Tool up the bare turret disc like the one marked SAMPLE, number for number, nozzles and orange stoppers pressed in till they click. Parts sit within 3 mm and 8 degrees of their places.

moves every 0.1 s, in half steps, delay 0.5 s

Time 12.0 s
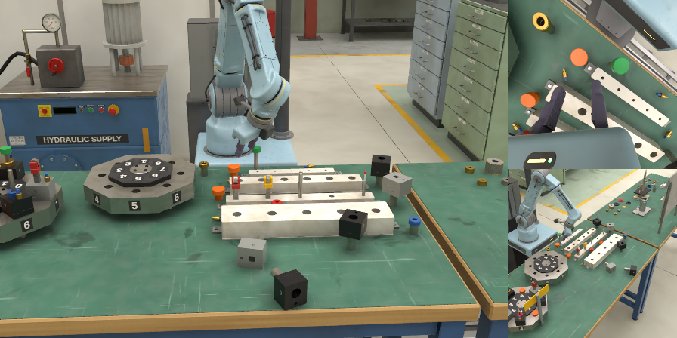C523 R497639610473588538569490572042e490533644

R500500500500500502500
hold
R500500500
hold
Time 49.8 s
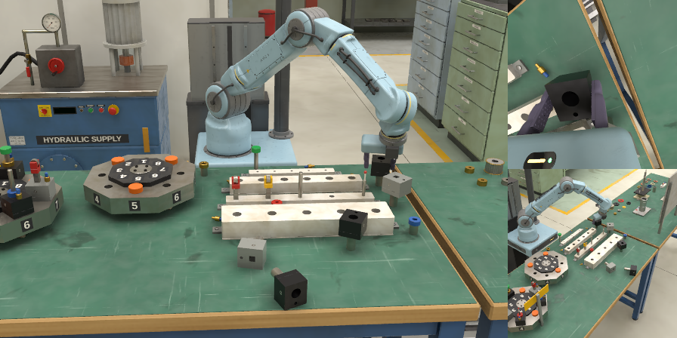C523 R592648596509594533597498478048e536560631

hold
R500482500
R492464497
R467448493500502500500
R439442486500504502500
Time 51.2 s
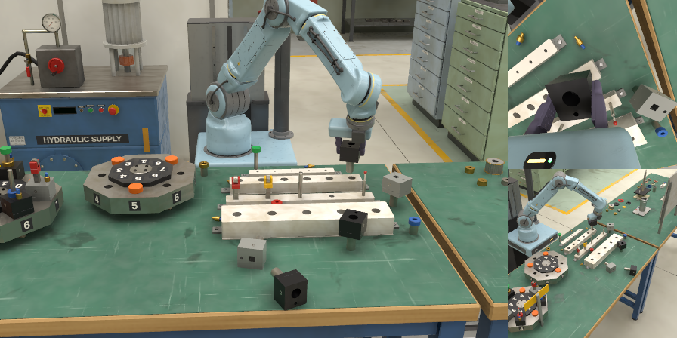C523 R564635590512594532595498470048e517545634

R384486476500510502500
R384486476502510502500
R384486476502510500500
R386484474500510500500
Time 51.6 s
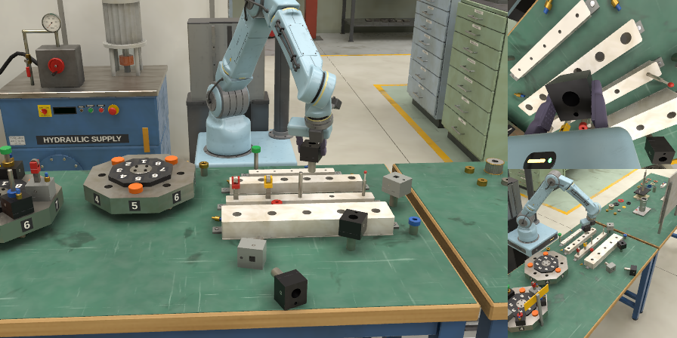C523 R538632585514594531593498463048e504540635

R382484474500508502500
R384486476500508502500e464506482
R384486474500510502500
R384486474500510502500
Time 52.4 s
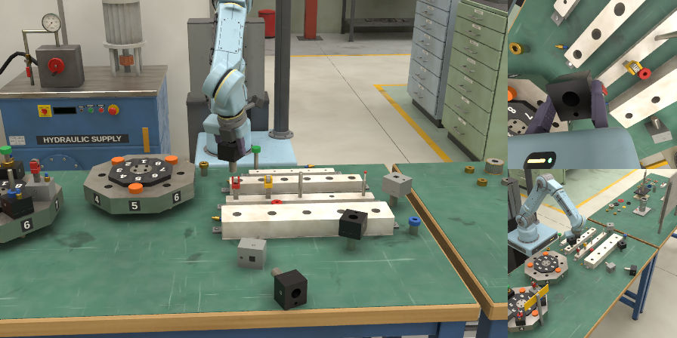C523 R486628574518594528587498450048e485540630

R384488476502510502500
R384488474502510500500
R386488474500510500500
R394490477500510502500
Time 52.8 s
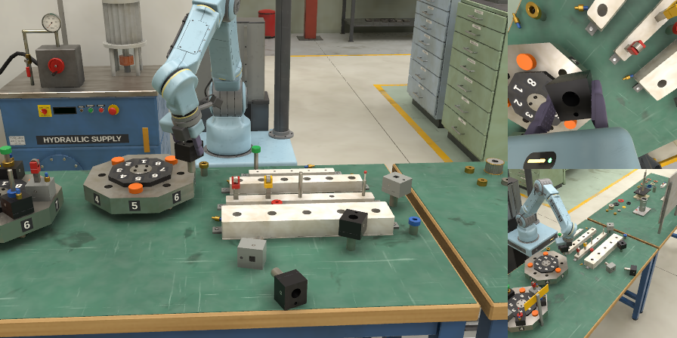C523 R464626569520594528583499444048e477543626

R408496480500508502500
R439510488
R468522495500502500500
R488524497
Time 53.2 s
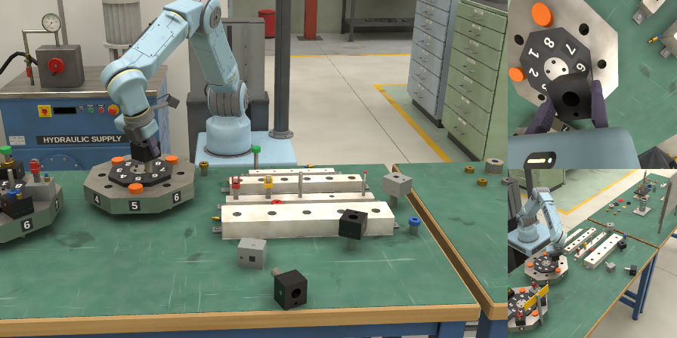C523 R438624564522594527579499438048e463550619

R496518498502502502500
R500506500
hold
hold
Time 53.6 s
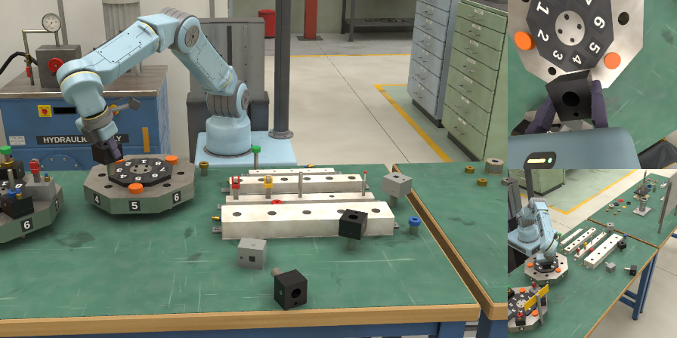C523 R417625559523594525575499434048e450560613

hold
hold
R500496500
R498500502504500502500
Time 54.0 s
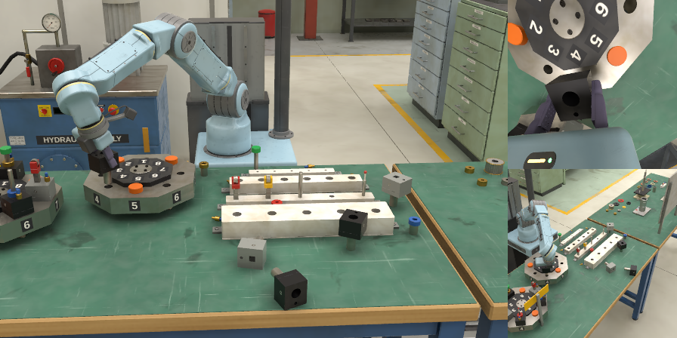C523 R416629559524594525574499433048e450562612

R498504502
R498506500502500502500
R500506500
R500506500
R500506500
R500506500
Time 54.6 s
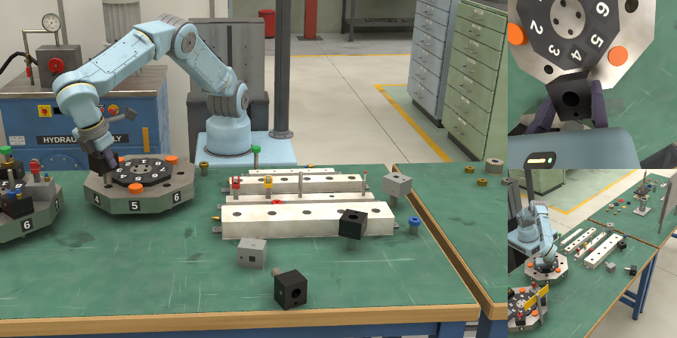C523 R416630559523594526574500433048e450562612

R500508502
R498508502
R498506502
R498506500
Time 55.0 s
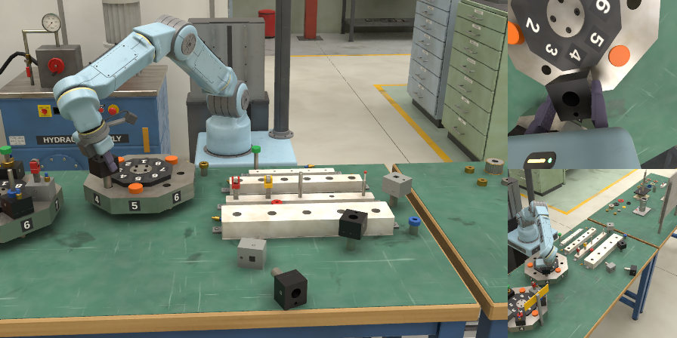C523 R416632559523594526574500433048e450563611

R498506502
R498506502
R498506502
R498506500
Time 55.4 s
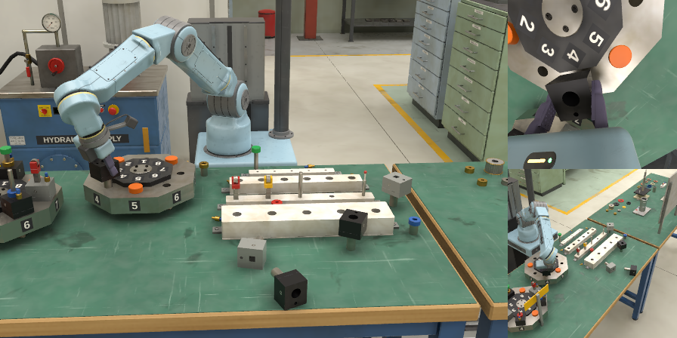C523 R416635559523594526574500433048e450564610

R498508500
R498508500
R498506500
R498506500
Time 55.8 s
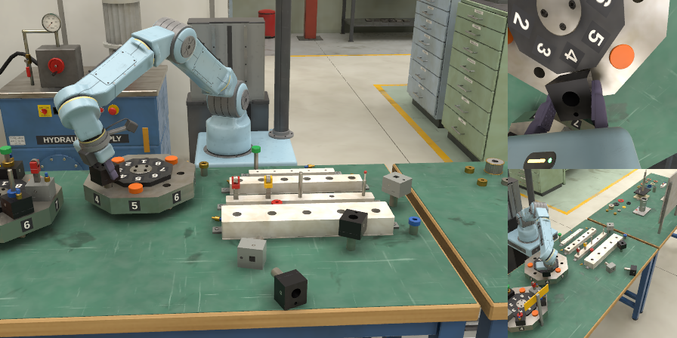C523 R416637559523594526574500433048e449565610

R498508500
R498506500
R498504500
R498504500
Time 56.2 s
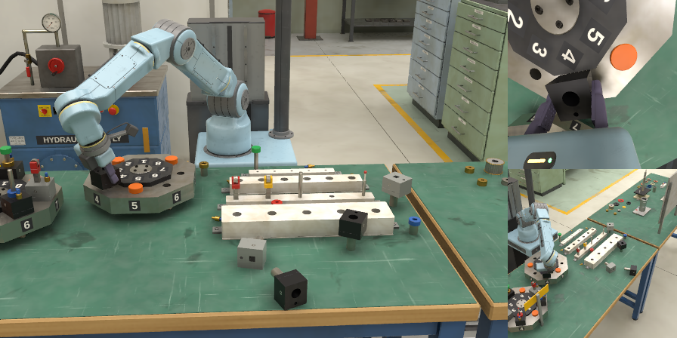C523 R416640559523594526574500433048e449566609

R498506500
R498510500
R498496500
hold
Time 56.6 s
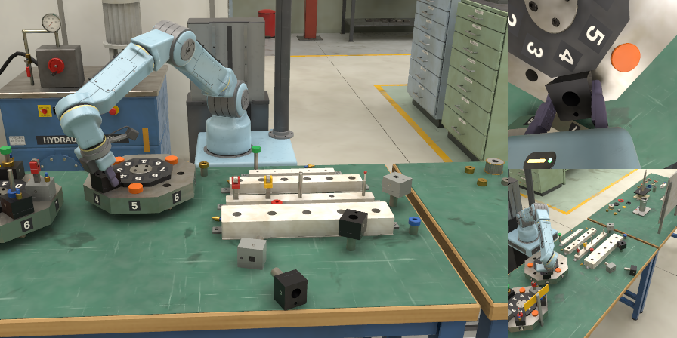C523 R416642559523594526574500433048e449566609

hold
hold
hold
hold
R498498500
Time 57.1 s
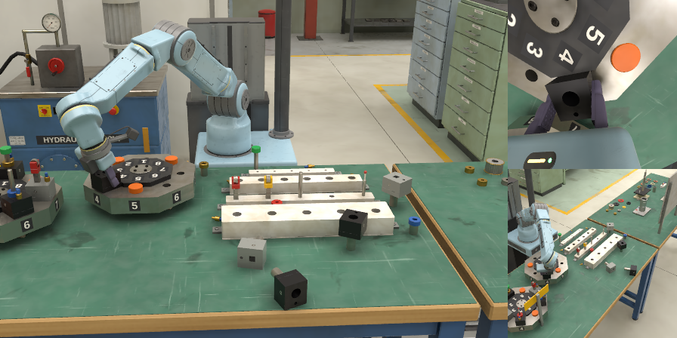C523 R416642559523594526574501433048e449566609

R500506502500500502510
R500506502500500502509
hold
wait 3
R502502498
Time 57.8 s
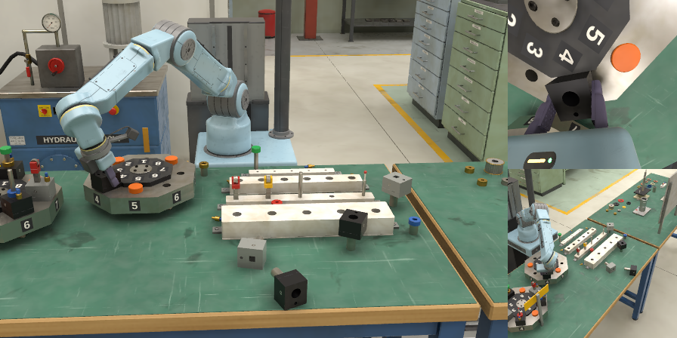C523 R416642559523594525574500433051e449566609

R504498496
R504480496
R504456498500502500500
R514436497498508500500
R533434493498520500464
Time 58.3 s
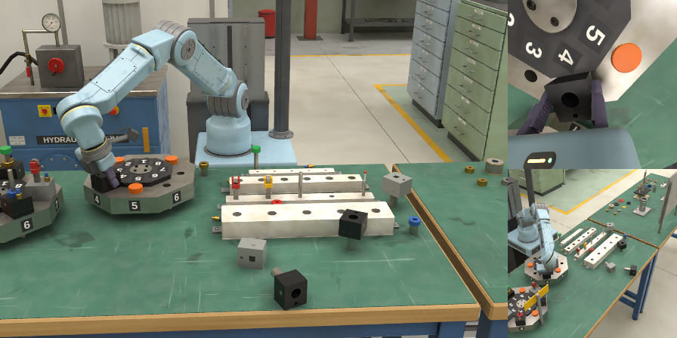C523 R416642559522594526574501433057e449566609

R572468487496542498500
R605512481494562495500
R619530476495572493500
R617530476497572492500
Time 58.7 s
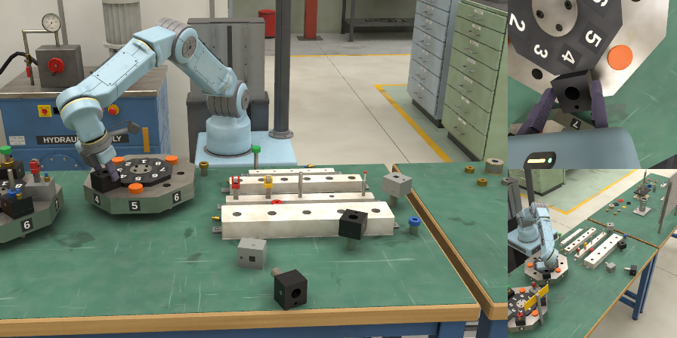C523 R417636558522594525573501432057e450564610

R617532476499572486500
R617534476500570484500
R601544480502562484500
R582552484502550484500
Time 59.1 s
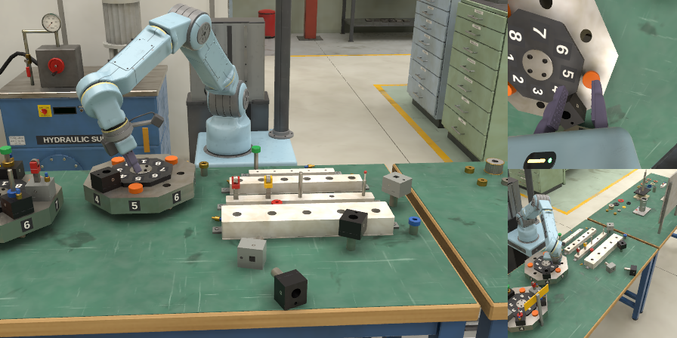C523 R438633554533594510538496407024e463555614

R556548488501534488500e533512487
R539538492501522492500
R525526495501514494500
R514516497500510496500
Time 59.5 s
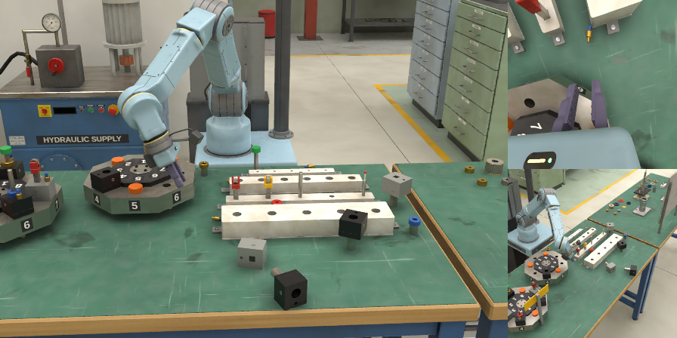C523 R463641549543590490486496401021e476552615

R506508499
hold
hold
R500500500
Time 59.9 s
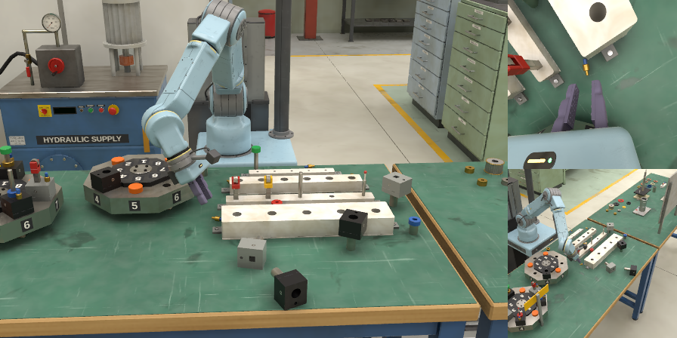C523 R472649548546587483468498405021e481554613

hold
hold
R513522495500498500500
R521542492500494500500
R521540492500494498500
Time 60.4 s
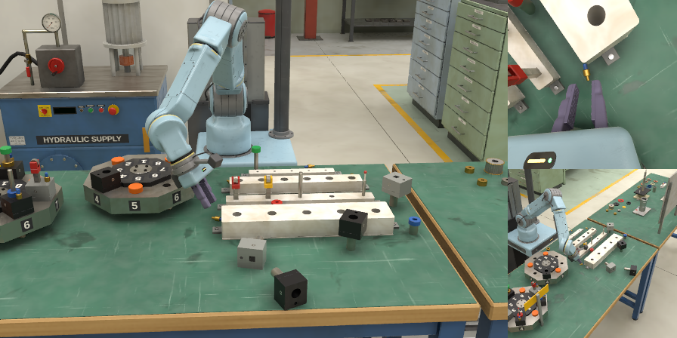C523 R474651547546587481465498406021e482555612

R515524495500496498500
R508514501
R508508505
hold
hold
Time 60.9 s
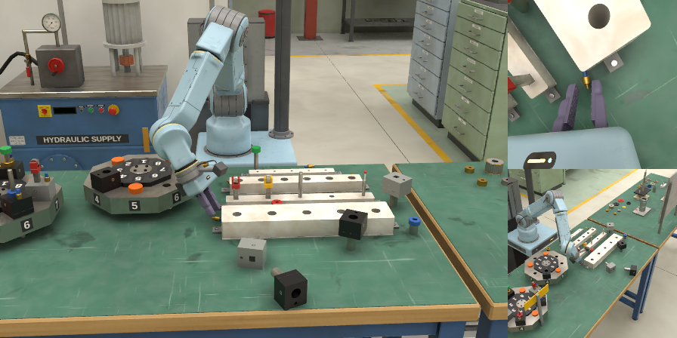C523 R477657546547586483468499405021e483558609

hold
R500500500500500500479
hold
hold
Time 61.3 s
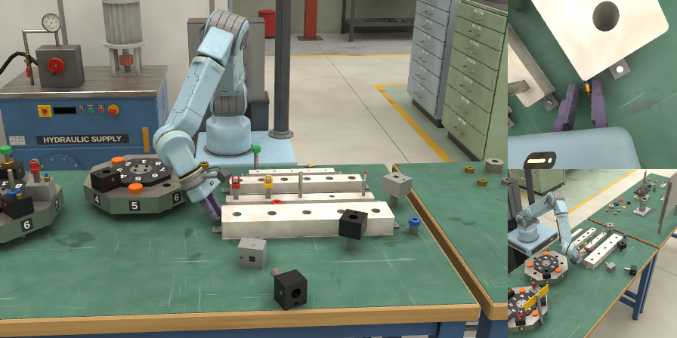C523 R479659546548586483468499405021e483559608

hold
hold
hold
hold
hold
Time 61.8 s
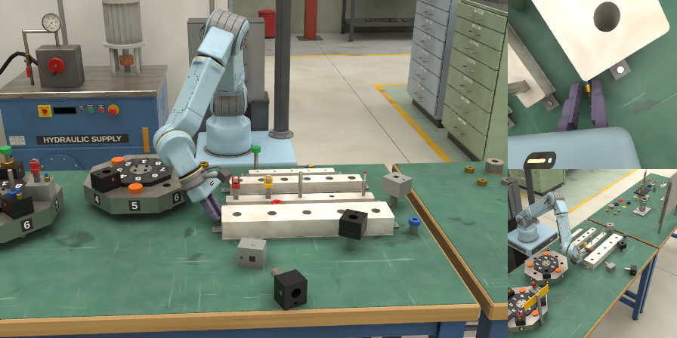C523 R479659546548586483468499405012e483559608

R500480500
R500456500
R500428498
R497420486
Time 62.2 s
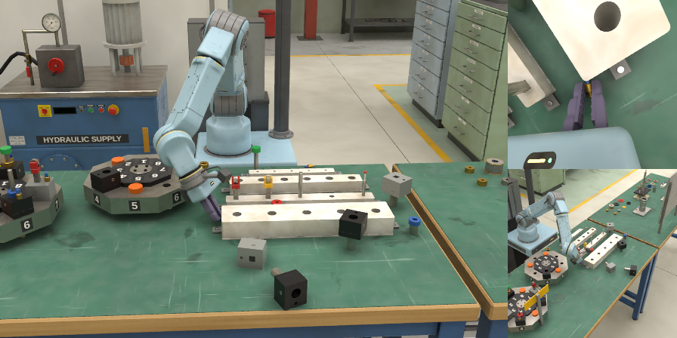C523 R479659546548586483468499405011e483559608

R486450444500502500500
R476496403500504500500
R475532389500504500500
R478540401498504500500
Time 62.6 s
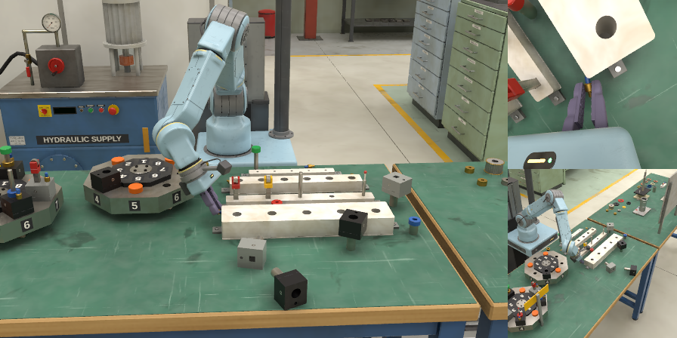C523 R479650546548586483468499405011e484555612

R485546432498504500500
R490546465
R497536486
R498526496
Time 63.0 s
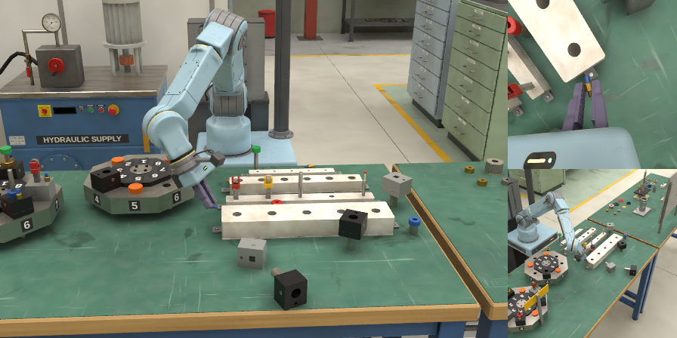C523 R475646532547587483467499406011e482559608

R498514500
hold
hold
hold
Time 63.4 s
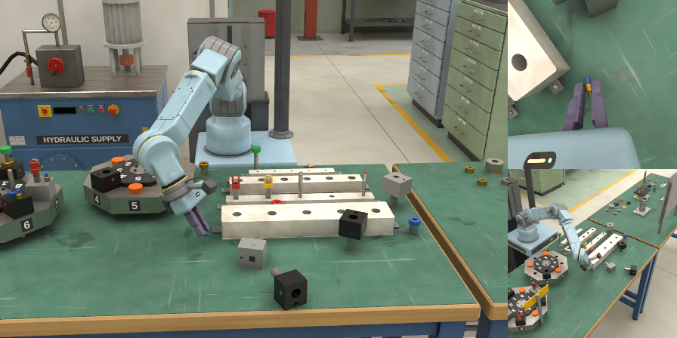C523 R472655519547586481465499406010e478576597

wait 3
R500502500
R500508500
R500512500
R500512500
R500508500
R500500500
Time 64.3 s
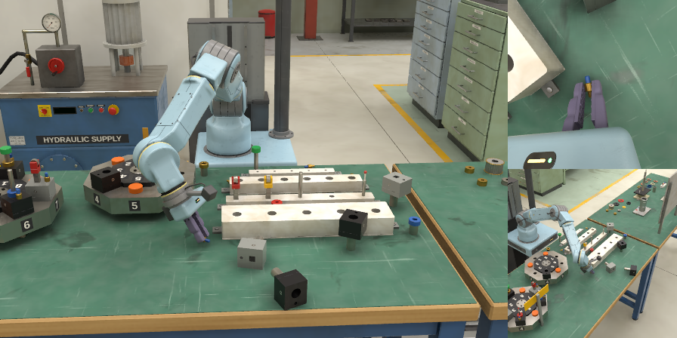C523 R472657519547586481465499406010e478577596

hold
hold
hold
hold
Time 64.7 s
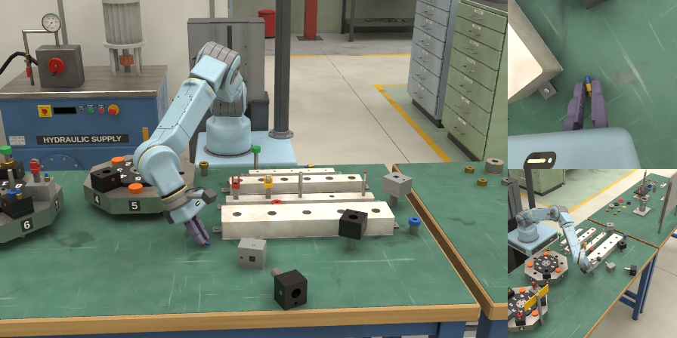C523 R472659519547586481465499406010e478578596

hold
R500500500500500500510
hold
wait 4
R500500496
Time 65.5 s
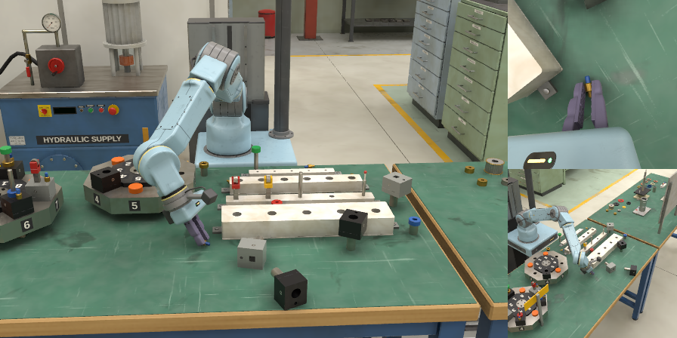C523 R472659519547586481465499406017e478578596

R499498494
R498482496
R500464500502500502500
R502456500507500513500
R502462498511500527500
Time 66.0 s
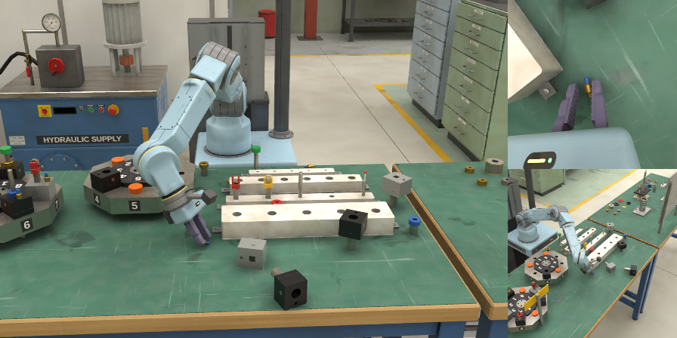C523 R472659519547586481465499406021e478577596

R506480497516500542500
R506494497519500550500
R507504495519500550500
R504502496518500544500
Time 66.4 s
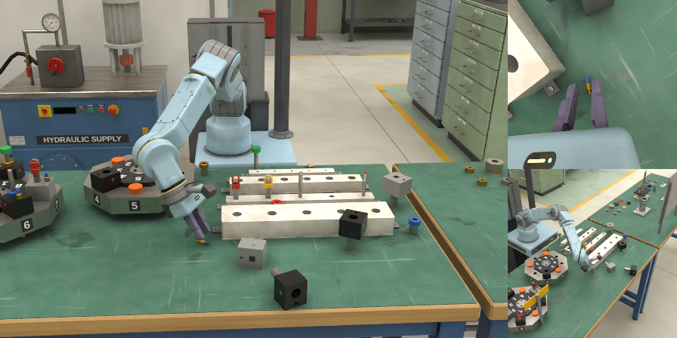C523 R472654519545587482465499406021e478576597

R504502498513500533500
R502502498509500525500
R500502498506500517500
R500502498505500511500
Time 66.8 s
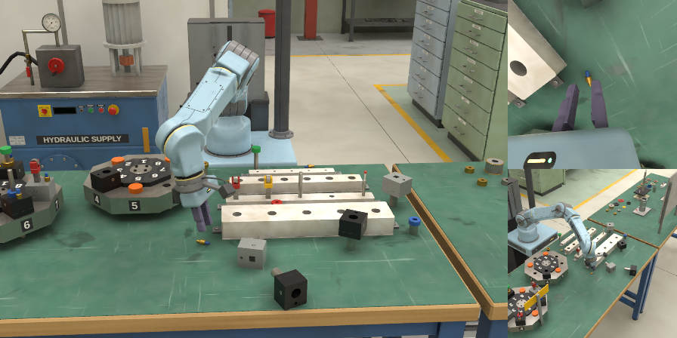C523 R473650518511599495466499406021e492579596

hold
hold
hold
hold
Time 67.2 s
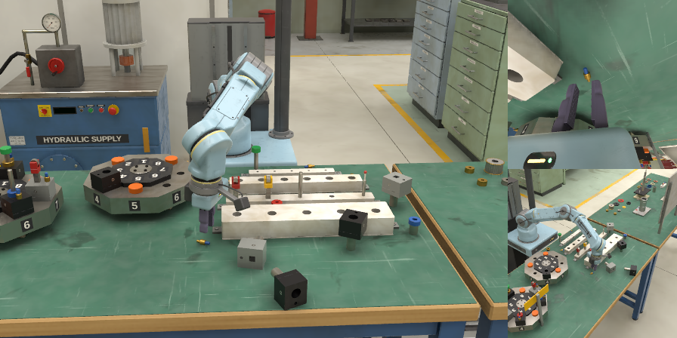C523 R474650517491600503466500406021e498585594

hold
R498526504
R495548506498502502500
R496548504
R498530504500502500500
R499516506
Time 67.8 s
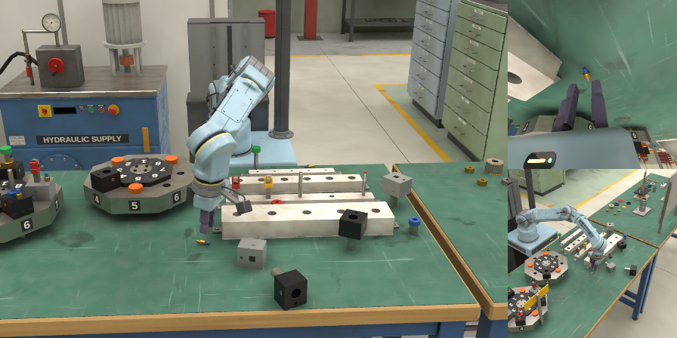C523 R474651517489599504466500406021e498586594

R501508506
R502502504
hold
hold
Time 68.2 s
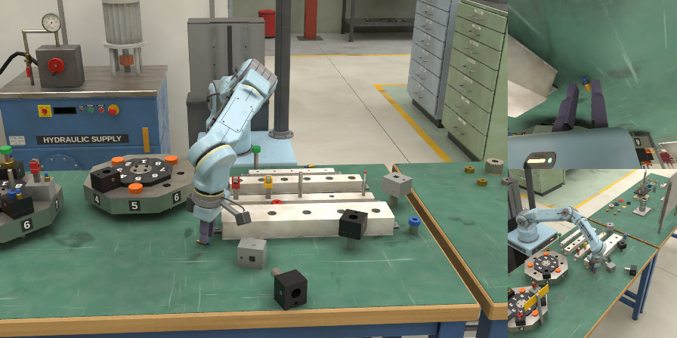C523 R473659518488599504465499406021e500589593

R500500500500500500479
hold
hold
hold
